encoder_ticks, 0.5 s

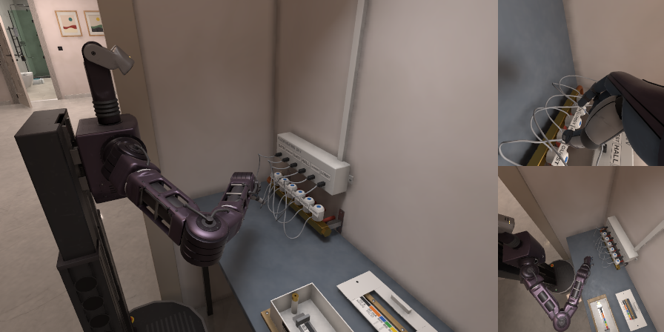R joints 54 68 -67 126 70 -35 -51, 464 -140 202, 67 4 -74, -6 100 0, 25, tips 13 13 104, 13 65 105, 6 36 62, -8 34 56, -18 33 50. Torso joints 698. Base. Camera 85 -904 746, 37 82 -44, 91 -42 -2
2668,2824,1285,3477,2839,1645,1469,25,13,13,104,13,65,105,6,36,62,-8,34,56,-18,33,50,698,0,0,2048

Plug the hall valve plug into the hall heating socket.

done
